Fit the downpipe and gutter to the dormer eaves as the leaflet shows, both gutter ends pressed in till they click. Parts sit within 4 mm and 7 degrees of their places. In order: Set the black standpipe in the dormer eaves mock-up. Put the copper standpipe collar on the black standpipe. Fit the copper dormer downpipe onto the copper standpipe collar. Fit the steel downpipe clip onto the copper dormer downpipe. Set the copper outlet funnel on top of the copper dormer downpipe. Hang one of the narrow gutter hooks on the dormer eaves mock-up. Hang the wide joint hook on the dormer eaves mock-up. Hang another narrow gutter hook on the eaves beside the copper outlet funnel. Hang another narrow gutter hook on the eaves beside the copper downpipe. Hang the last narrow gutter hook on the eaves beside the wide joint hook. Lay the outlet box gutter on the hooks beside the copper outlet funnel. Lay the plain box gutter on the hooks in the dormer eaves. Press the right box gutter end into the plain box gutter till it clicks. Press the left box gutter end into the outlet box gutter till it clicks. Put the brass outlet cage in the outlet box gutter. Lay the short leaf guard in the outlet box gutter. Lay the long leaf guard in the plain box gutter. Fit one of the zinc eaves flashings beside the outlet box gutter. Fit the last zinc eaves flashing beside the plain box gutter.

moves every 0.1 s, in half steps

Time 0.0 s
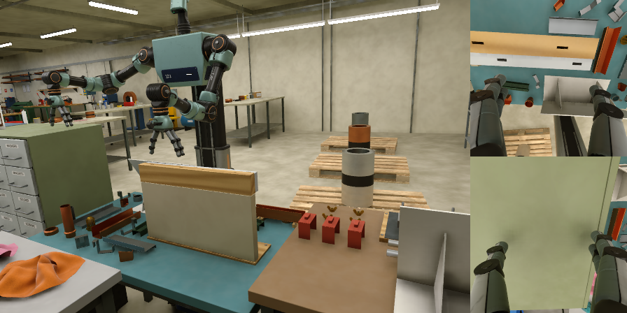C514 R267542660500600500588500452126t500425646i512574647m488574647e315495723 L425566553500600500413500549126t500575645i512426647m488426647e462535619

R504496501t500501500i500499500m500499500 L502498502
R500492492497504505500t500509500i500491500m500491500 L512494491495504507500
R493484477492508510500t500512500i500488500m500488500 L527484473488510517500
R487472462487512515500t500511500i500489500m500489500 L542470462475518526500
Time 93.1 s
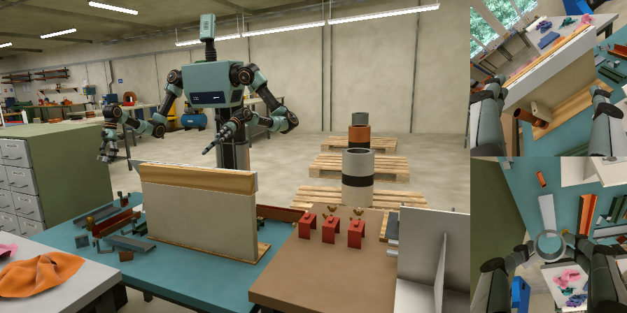C514 R334583628484594471584497445040t500471645i512529646m488529646e378562708 L472565564443539428449552569126t500575645i512426647m488426647e564559657

R495408427484478510500
R491408426483482506500
R489414429482486502500
R491430443484488500500
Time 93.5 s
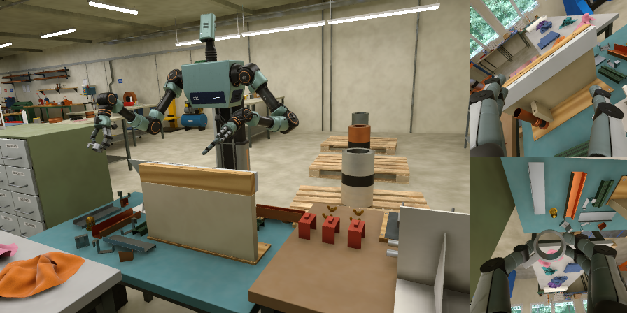C514 R332565613485590458591495458040t500471645i512529646m488529646e375555696 L472565564443539428449552569126t500575645i512426647m488426647e564559657

R492446459485492499500
R496462476490494500500
R499474486
R499486496496498501500
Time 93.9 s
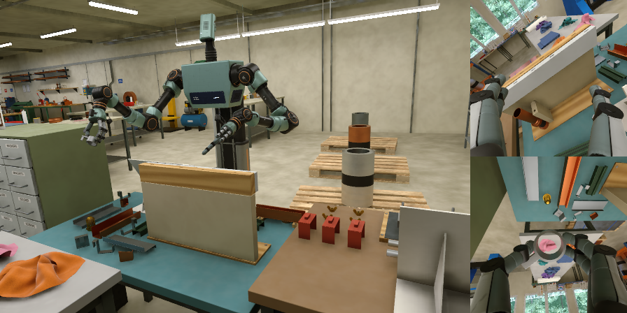C514 R331556606487586451592492463040t500471645i512529646m488529646e373550691 L472565564443539428449552569126t500575645i512426647m488426647e564559657

R500494500
hold
hold
B500502501
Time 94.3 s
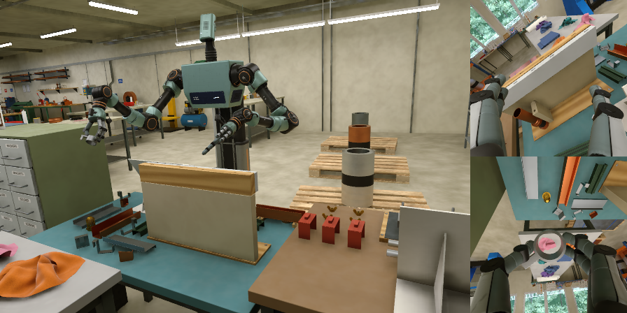C514 R331556605487586450593492463040t500471645i512529646m488529646e372550691 L472565564443539428449552569126t500575645i512426647m488426647e564559657

B502507506
B504516513
B506525520
B507533527
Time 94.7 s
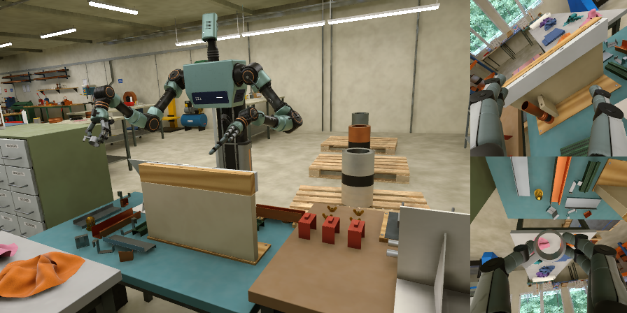C514 R340556595490586450594492467040t500471645i512529646m488529646e377550684 L483564560446539425446552566126t500575645i512426647m488426647e570559656

B509541534
B510548540
B511554544
B511560549
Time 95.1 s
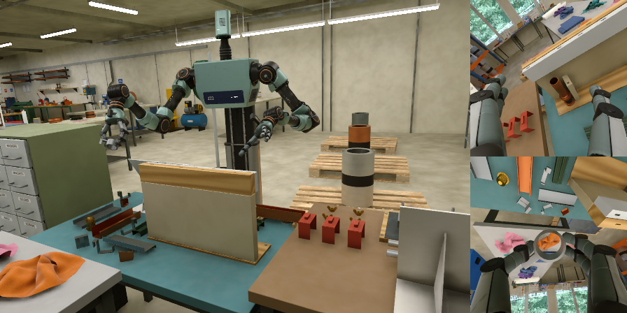C514 R368556570495586449597492477040t500471645i512529646m488529646e397550660 L513565549454539420440552561126t500575645i512426647m488426647e591559655

B512564553
B513568556
B513570558
B513571559
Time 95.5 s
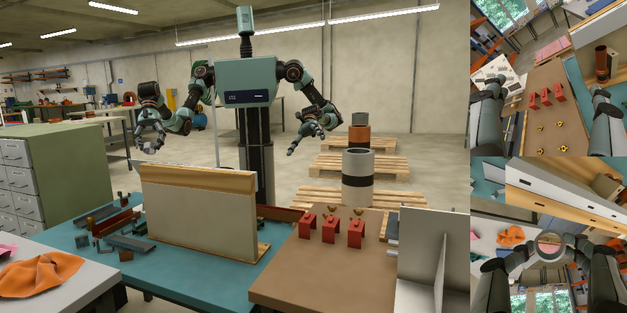C514 R422556532504586449600492495040t500471645i512529646m488529646e429550631 L568565539469539413429551549126t500575645i512426647m488426647e622559656

B513572559
B514572559
B513572559
B513567556
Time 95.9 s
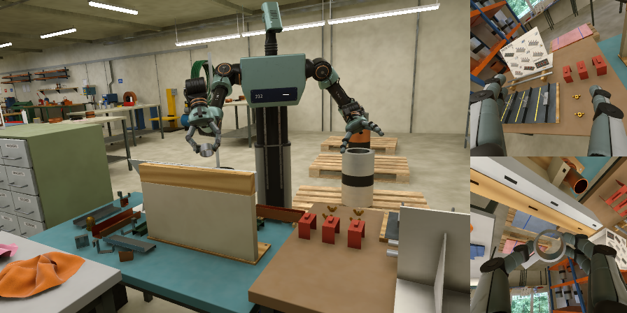C514 R477556507512586450599492512040t500471645i512529646m488529646e467550605 L620565538484539409422551536126t500575645i512426647m488426647e654559663

B512565553
B512558548
B510553544
R492498505501500498500 B510547539
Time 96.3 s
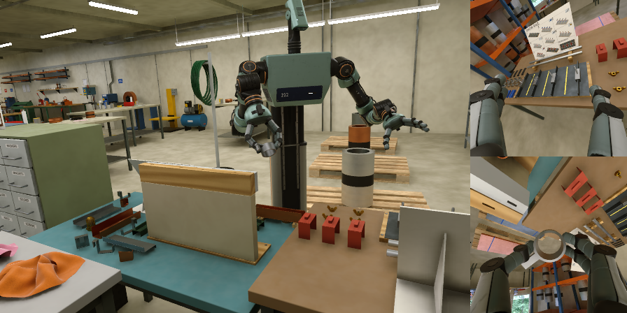C514 R521556495518586452597493524040t500471645i512529646m488529646e504550589 L659565544495539408418551526126t500575645i512426647m488426647e680559673

B508540533
B507533528
B505525521
B504516514
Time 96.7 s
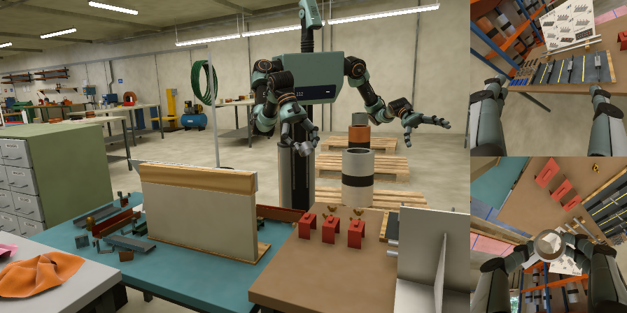C514 R552556490523586455594492532040t500471645i512529646m488529646e525550582 L685565551503539408416551519126t500575645i512426647m488426647e693559681

B502508506
hold
hold
hold
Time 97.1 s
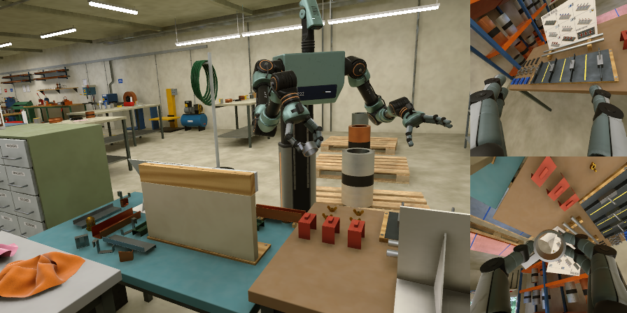C514 R553556490523586455594492533040t500471645i512529646m488529646e528550582 L686565551504539408416552518126t500575645i512426647m488426647e695559682

hold
hold
R494518515506494505500
R481544528512486511500
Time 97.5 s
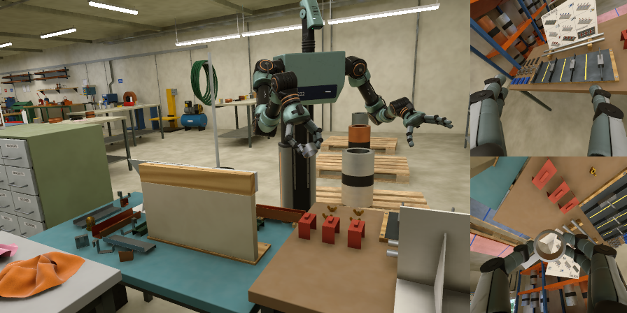C514 R552559492522588458593493535040t500471645i512529646m488529646e528550582 L686565551504539408416551518126t500575645i512426647m488426647e695559682

R469570542518480514500
R466586552521476516500
R466596557521478516500
R467604559520478517500
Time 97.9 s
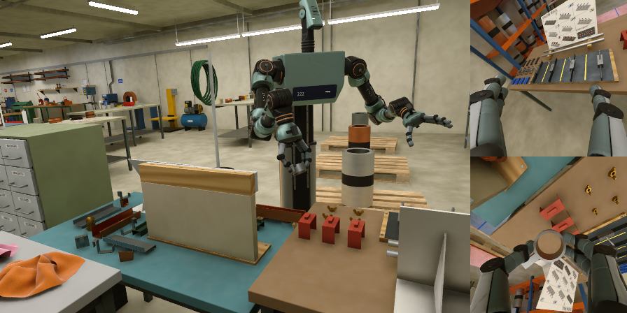C514 R545577502518595474587497549040t500471645i512529646m488529646e524555588 L686565551504539408416552518126t500575645i512426647m488426647e695559682

R469602558516480517500
R470604561516482517500
R470602561514482516500
R471600559514482516500
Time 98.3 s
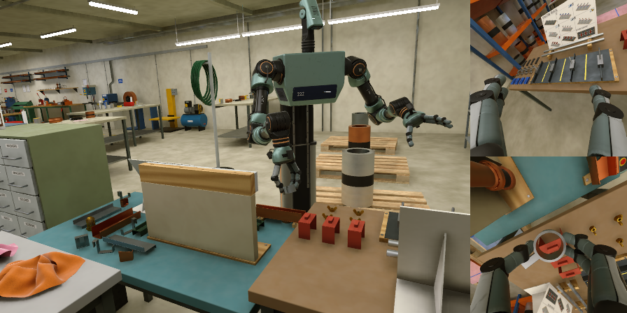C514 R539600515508599486580502560040t500471645i512529646m488529646e522562597 L686565551504539408416552518126t500575645i512426647m488426647e695559682

R470600561515480519500
R470602561517478520500
R470602561522474523500
R471600559525472525500
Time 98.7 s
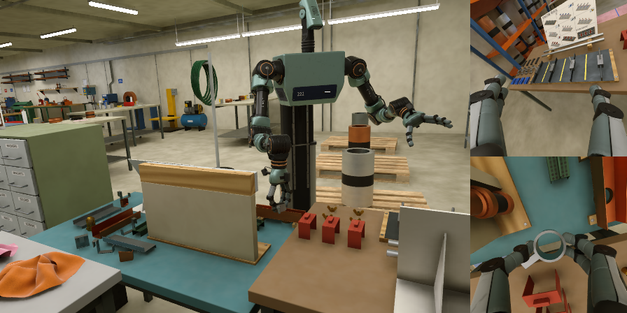C514 R532621527494600501568503573040t500471645i512529646m488529646e524566605 L686565551504539408416552518126t500575645i512426647m488426647e695559682

R478592554525474525500
R484586548522478523500
R489562535516486517500
R491540525510492512500
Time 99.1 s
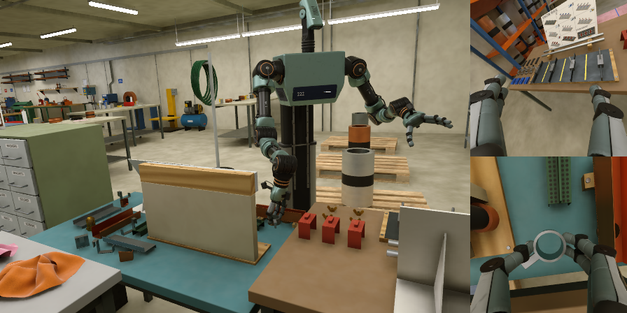C514 R529638536479597514557501582040t500471645i512529646m488529646e530568606 L686565551504539408416551518126t500575645i512426647m488426647e695559682

R495518513
Rt500524492m500479493
R499498502500500500500
hold
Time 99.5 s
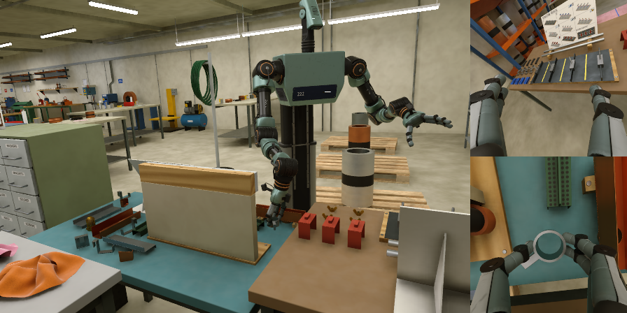C514 R528639537477596514556501583040t500471645i512528646m488529646e531568607 L686565551504539408416552518126t500575645i512426647m488426647e695559682

hold
hold
hold
R501516503
R500534504
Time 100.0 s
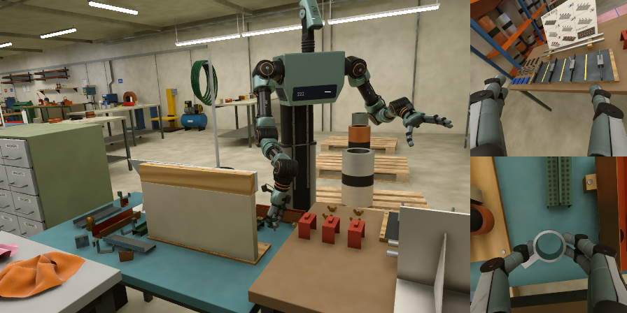C514 R528642537477596514556501583040t500471645i512528646m488529646e531568606 L686565551504539408416552518126t500575645i512426647m488426647e695559682

R500544504
R499538502500498500500
R500528500
R500518500
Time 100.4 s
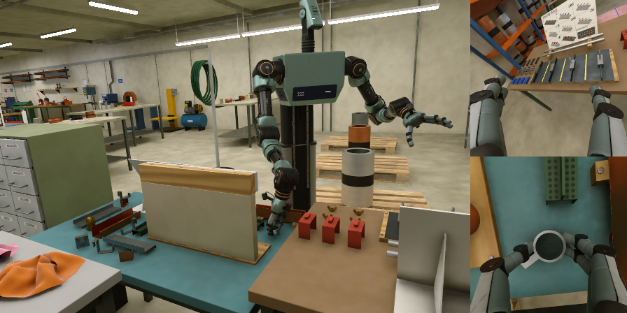C514 R528649537477596515555500583040t500471645i512528646m488529646e533567604 L686565551504539408416551518126t500575645i512426647m488426647e695559682

R499508502
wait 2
Rt500519495i500485496m500484496
Rt500507499i500495499m500495499
Rt500499500i500501500m500501500
Rt500498500i500502500m500502500
Rt500497500i500503500m500503500
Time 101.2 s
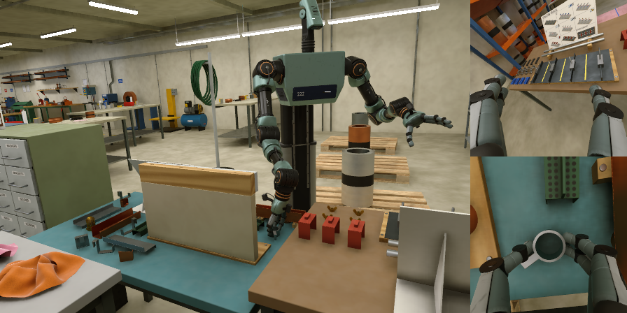C514 R528650537477596514555501583044t500468645i512530646m488531646e533566603 L686565551504539408416551518126t500575645i512426647m488426647e695559682

Rt500496500i500504500m500504500
Rt500491500i500509500m500509500
Rm500507500
Rt500495500
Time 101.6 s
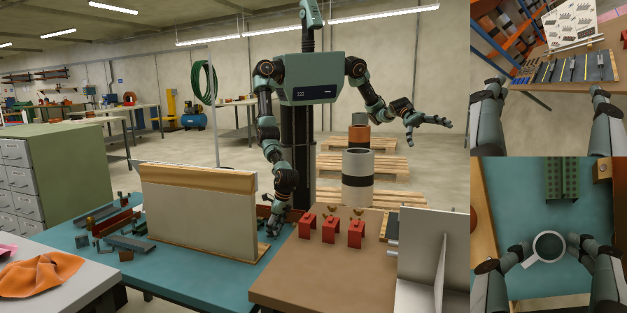C514 R528650537477596514555501583060t500461645i512538646m488538646e533566603 L686565551504539408416551518126t500575645i512426647m488426647e695559682

Rt500498500
R499496502i500501500
R503478499
R505456498m500501501
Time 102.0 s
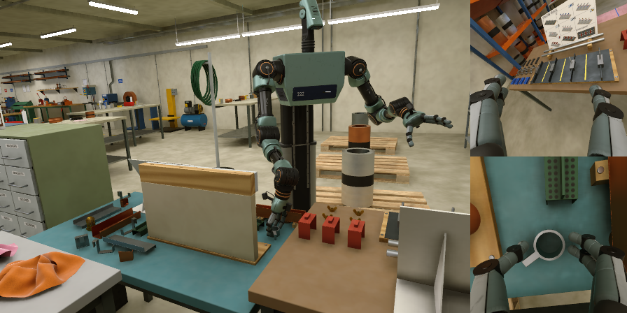C514 R529647537477596514555501583061t500460645i512539646m488539646e533567604 L686565551504539408416551518126t500575645i512426647m488426647e695559682

R509440496
R509438496
R506452497
R503468499
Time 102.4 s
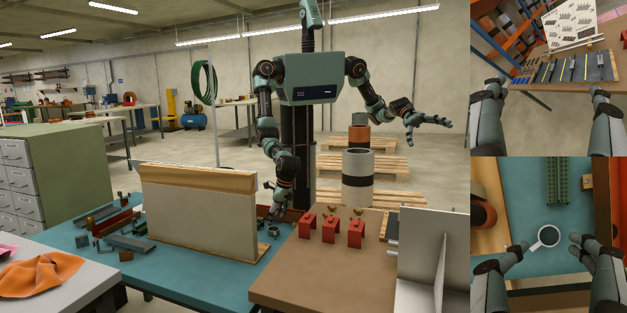C514 R530637536477596514555501583062t500460645i512539646m488540647e532568606 L686565551504539408416552518126t500575645i512426647m488426647e695559682

R502484501
hold
hold
hold
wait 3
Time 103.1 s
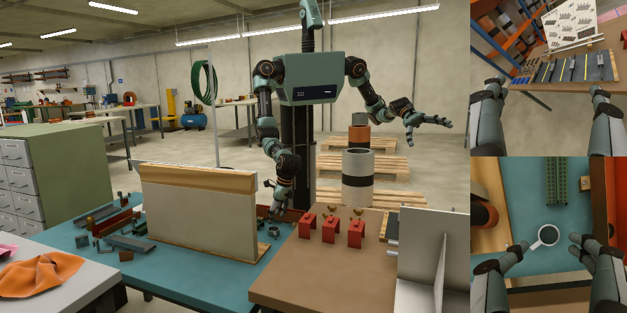C514 R531635536477596514555501583062t500460645i512539646m488540647e533568606 L686565551504539408416551518126t500575645i512426647m488426647e695559682

R494500503490504488500t500496500i500504500m500503500
R487498507482506475500
R486494513472506463500
R492492516464508452500
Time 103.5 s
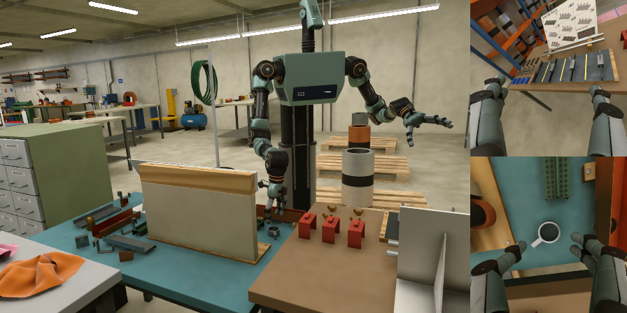C514 R530635537496600500559502581068t500456645i512542646m488542647e523570613 L686565551504539408416551518126t500575645i512426647m488426647e695559682

R490498519460512447500
R488508519461514446500
R488512514464506447500
R490512506470496455500
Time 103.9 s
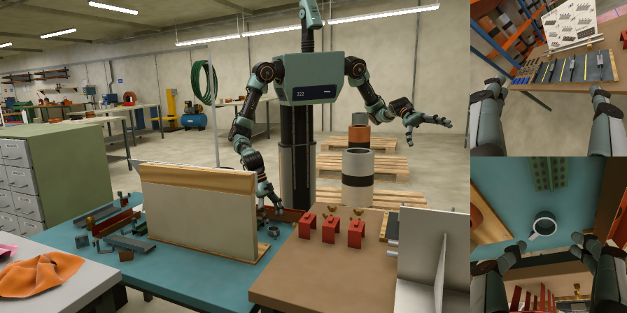C514 R528636540532591475563500577069t500456645i512543646m488542647e501567630 L686565551504539408416552518126t500575645i512426647m488426647e695559682

R489512499474496468500
R487512495480502478500
R490506497488504489500
hold
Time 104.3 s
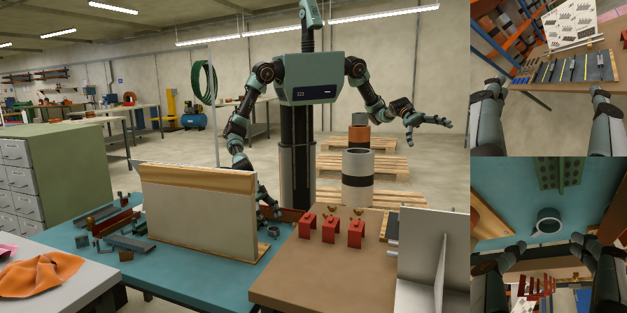C514 R527638538543583464563500577069t500456645i512543646m488542647e495564634 L686565551504539408416551518126t500575645i512426647m488426647e695559682

hold
R501500503
hold
hold
hold
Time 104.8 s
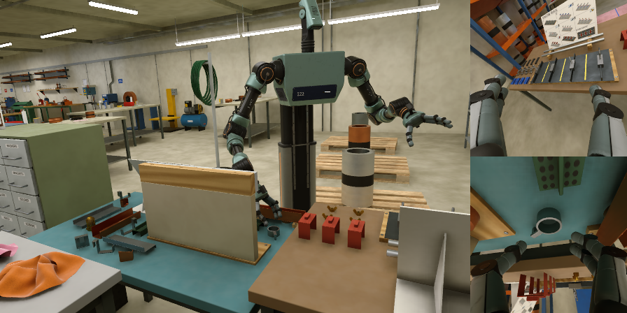C514 R527638538543583464564500577069t500456645i512543646m488542647e495564635 L686565551504539408416552518126t500575645i512426647m488426647e695559682

R498516504500498500500t500503500i500498500m500498500
R500534504t500511499i500491500m500492499
R500542504t500503500i500497500m500498500
R501540503t500513498i500489499m500490499
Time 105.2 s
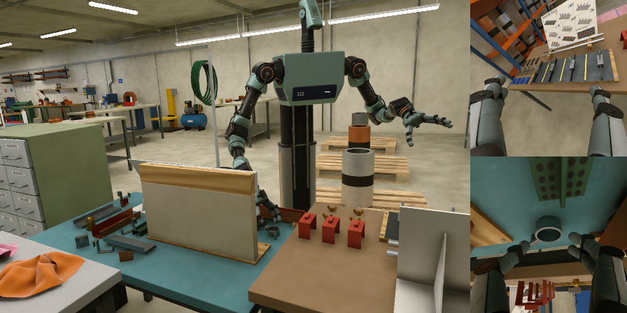C514 R527644539543583465563500578057t500463645i512538646m488538646e498566633 L686565551504539408416552518126t500575645i512426647m488426647e695559682

R499534502t500498500i500501500m500501500
R501526503
R499512502502500501500t500494501
hold
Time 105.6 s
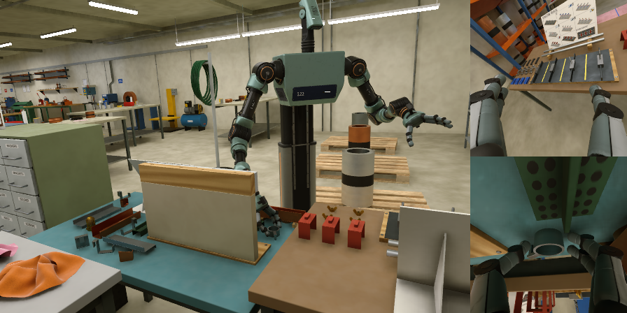C514 R527650539543583465563500578058t500462645i512538646m488538646e501567631 L686565551504539408416552518126t500575645i512426647m488426647e695559682

R499498502
Rt500504500i500496500m500496500
Rt500505500i500495500m500495500
R500498500t500505500
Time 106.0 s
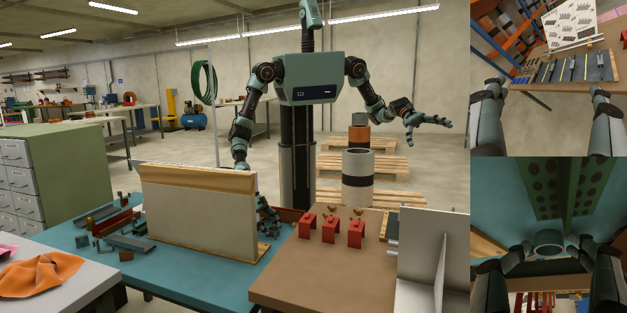C514 R527650539543583466563500578053t500464645i512535646m488535646e501567631 L686565551504539408416552518126t500575645i512426647m488426647e695559682

Rt500505500i500495500m500495500
Rt500505500i500495500m500495500
Rt500505500i500495500m500495500
Rt500505500i500495500m500495500
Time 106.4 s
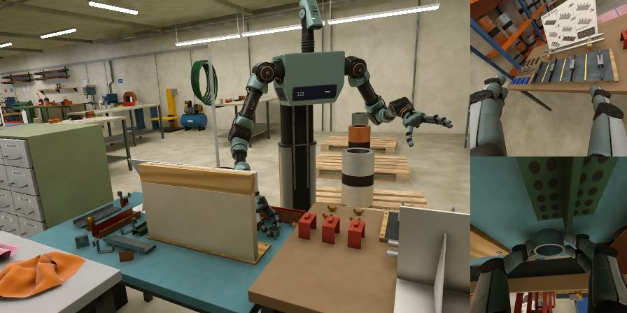C514 R527650539543583466563500578044t500469646i512530646m488531647e501567631 L686565551504539408416552518126t500575645i512426647m488426647e695559682

Rt500499500i500495500m500501500
Rt500499500i500495500
Rt500506498i500497499m500495499
Rt500518495i500490497m500487497
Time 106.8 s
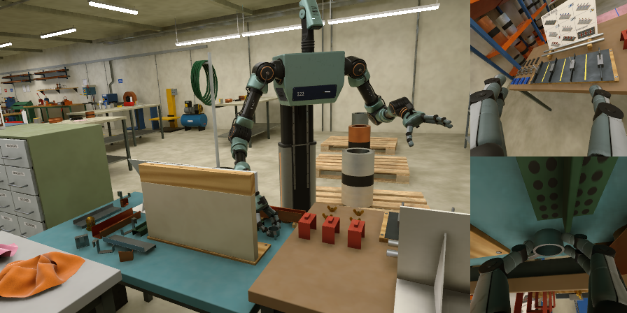C514 R527650539543583466563500578043t500469645i512528647m488531646e501567631 L686565551504539408416552518126t500575645i512426647m488426647e695559682

Rt500527491i500484495m500480495
Rt500527491i500481495m500480495
Rm500479495
Ri500481494m500478494
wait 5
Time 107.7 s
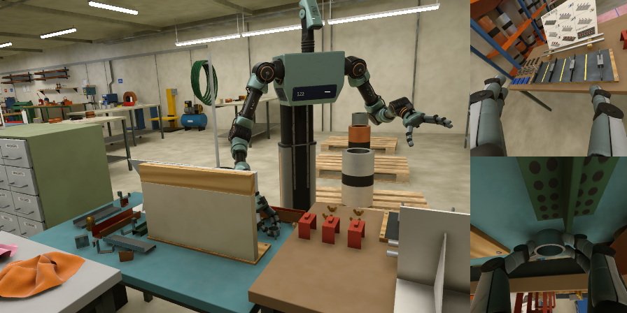C514 R527650539543583466563500578040t500472645i512527646m488530646e501567631 L686565551504539408416552518126t500575645i512426647m488426647e695559682

R499494502
R501476503
R501458503
R499456502
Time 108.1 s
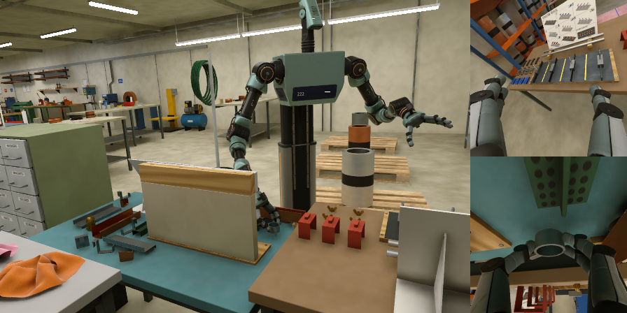C514 R527645539543583465563500578040t500472645i512527646m488530646e499566633 L686565551504539408416552518126t500575645i512426647m488426647e695559682

R499464502
R499480502
R500490500
hold
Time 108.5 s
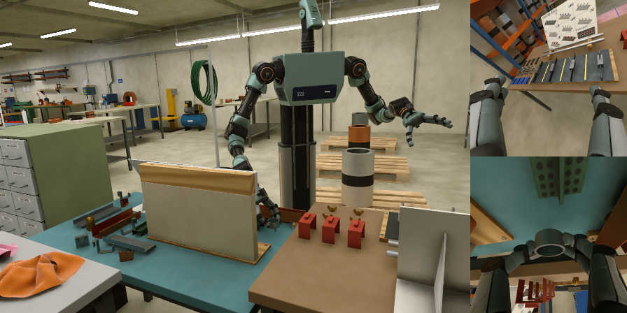C514 R527641539543583466563500578040t500472645i512527646m488530646e497565634 L686565551504539408416552518126t500575645i512426647m488426647e695559682

hold
R497474496502508496500
R492446489507518495500
R490418484513530493500
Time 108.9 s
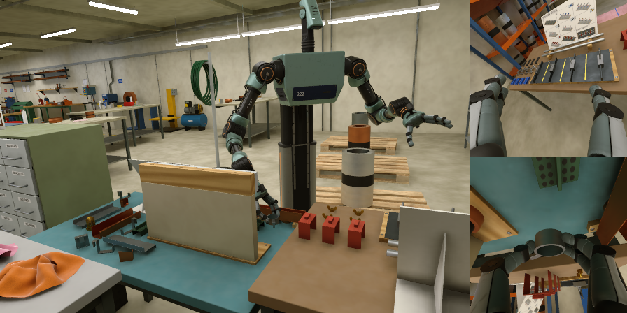C514 R526636538543583465567497574040t500472645i512527646m488530646e494564634 L686565551504539408416552518126t500575645i512426647m488426647e695559682

R489402478515540492500
R486398479516548495500
R483404477514552498500
R481408476511556501500
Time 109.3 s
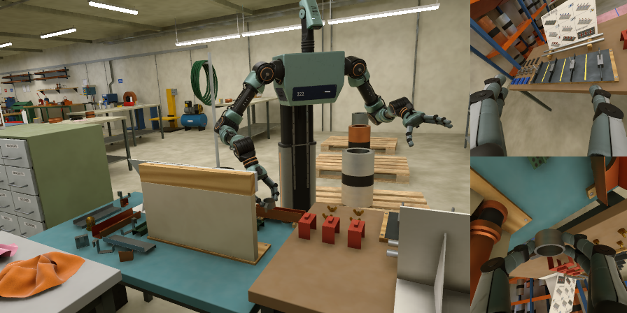C514 R523615532531587461589487544040t500472645i512527646m488530646e485557632 L686565551504539408416552518126t500575645i512426647m488426647e695559682

R479406475506560501500
R483410480503558499500
R489416487499554497500
R488424489497554496500
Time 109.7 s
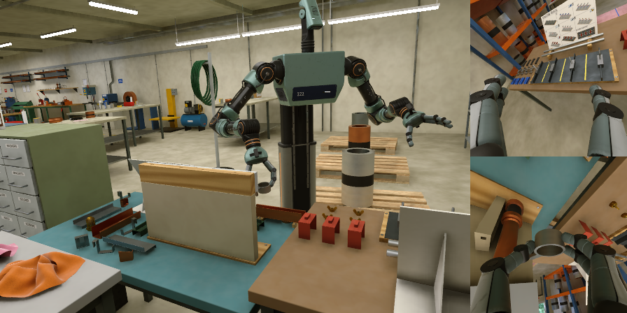C514 R519597528514587453599486505040t500472645i512527646m488530646e480552629 L686565551504539408416552518126t500575645i512426647m488426647e695559682

R483434489498556495500
R477454488498556495500
R471468487497556496500
R464480486497556496500
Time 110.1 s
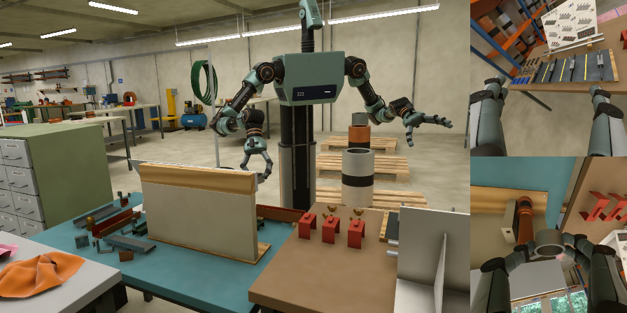C514 R514588525499586450594483470040t500472645i512527646m488530646e480552625 L686565551504539408416552518126t500575645i512426647m488426647e695559682

R461488484497552496500
R460494486496552498500
R460498486496550498500
R458506485496544498500
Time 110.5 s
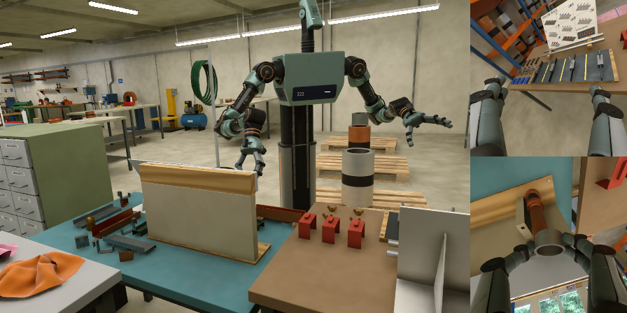C514 R504587521481585452574480436040t500472645i512527646m488530646e486556622 L686565551504539408416552518126t500575645i512426647m488426647e695559682

R457512482498536499500
R464516486498520499500
R474514489
R487508495
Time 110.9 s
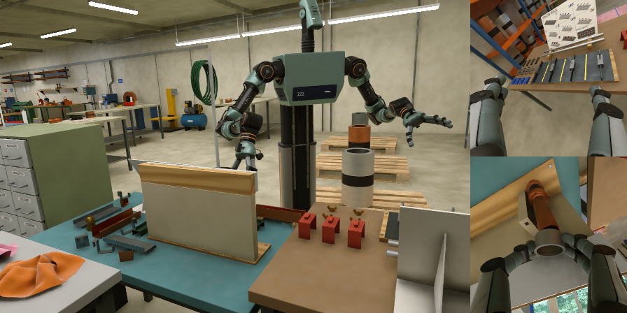C514 R497591518476585454565479427040t500472645i512527646m488530646e487556619 L686565551504539408416552518126t500575645i512426647m488426647e695559682

R496500500
hold
R501496503500502500500
hold
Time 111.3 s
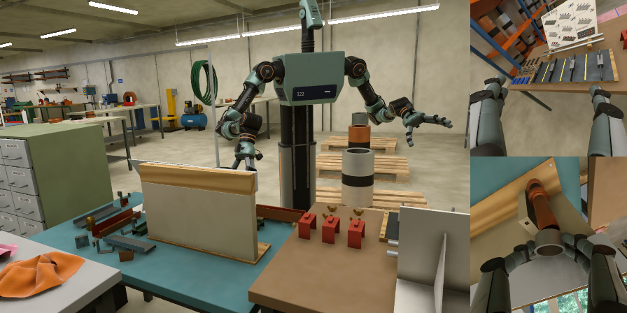C514 R497591518476585454565479427040t500472645i512527646m488530646e487556619 L686565551504539408416552518126t500575645i512426647m488426647e695559682

hold
hold
R501504498499498502500
R503510495
R502512496
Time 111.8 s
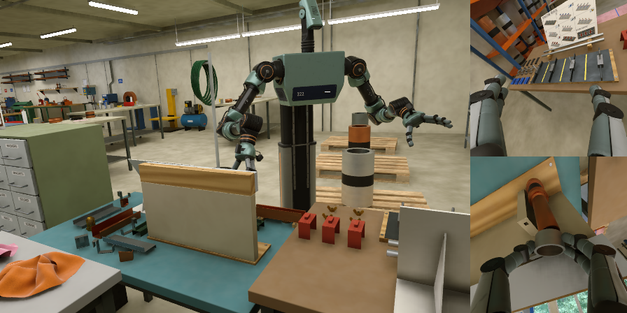C514 R498592517475585454565479427040t500472645i512527646m488530646e489557619 L686565551504539408416552518126t500575645i512426647m488426647e695559682

R502510501
R502508501
R504504500
R504500500501500503500
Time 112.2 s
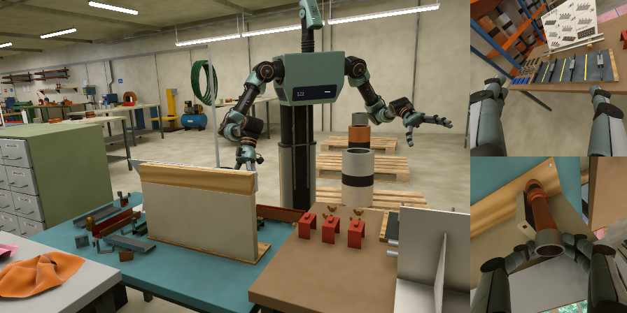C514 R498594517475585454565479427040t500472645i512527646m488530646e491558619 L686565551504539408416552518126t500575645i512426647m488426647e695559682

R504500500502500505500
R504502500503500508500
R504502500506500510500
R504502500507500513500
